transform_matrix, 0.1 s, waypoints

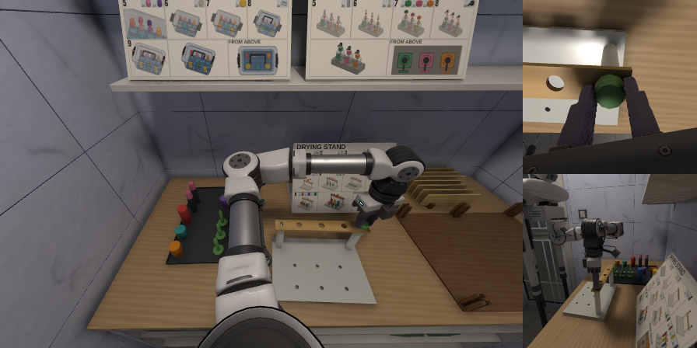R 573 -317 173, 0 0 -100, 24 -97 0, 28. Base. Camera 255 -1 639, 76 -1 -65, -1 -100 0
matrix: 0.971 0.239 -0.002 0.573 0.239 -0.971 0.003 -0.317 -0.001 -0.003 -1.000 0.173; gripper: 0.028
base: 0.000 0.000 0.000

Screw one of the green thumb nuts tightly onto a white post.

matrix: 0.978 -0.207 0.000 0.572 -0.207 -0.978 0.002 -0.316 0.000 -0.002 -1.000 0.174; gripper: 0.019
base: -0.001 0.000 0.000
